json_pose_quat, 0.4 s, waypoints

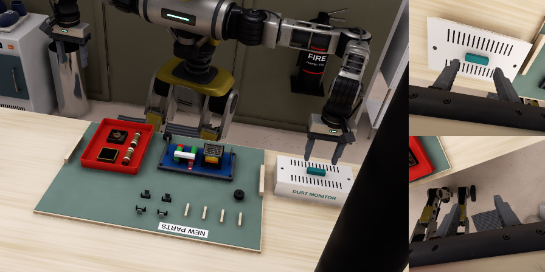R 323 -245 1025, 0 0 -100, 17 -98 0, 60. L 307 533 953, 0 0 -100, 27 -96 0, 62. Camera 1172 513 1614, -74 -27 -62, -40 91 8
{"right": {"position": [0.323, -0.245, 1.025], "rotation": [0.000, 0.996, 0.087, 0.000], "gripper": 0.060}, "left": {"position": [0.307, 0.533, 0.953], "rotation": [0.001, -0.991, -0.135, -0.002], "gripper": 0.062}}

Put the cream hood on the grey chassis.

{"right": {"position": [0.323, -0.245, 1.024]}, "left": {"position": [0.308, 0.533, 0.910], "rotation": [0.002, -0.991, -0.132, -0.002]}}
